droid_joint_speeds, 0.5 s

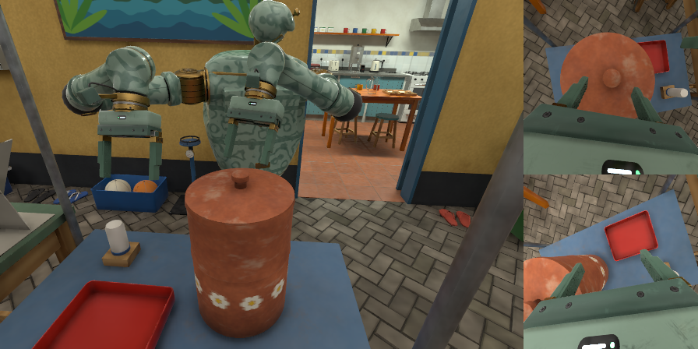R joints 89 71 -63 114 112 -117 107, 501 -390 390, 40 -14 -91, -46 -88 -7, 101. L joints 93 -8 -64 77 95 -111 -108, 522 -153 414, 38 -32 -87, -65 -76 -1, 78. Torso joints 316. Base. Camera 1029 -272 628, -86 26 -44, 28 96 2

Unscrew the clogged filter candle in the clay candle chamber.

[0.00, 0.00, 0.00, 0.00, 0.00, 0.00, 0.00, 0.08, -0.14, -0.11, -0.05, -0.22, -0.26, 0.23, -0.22, 0.29, 0.000, 0.000, 0.000, 0.000]
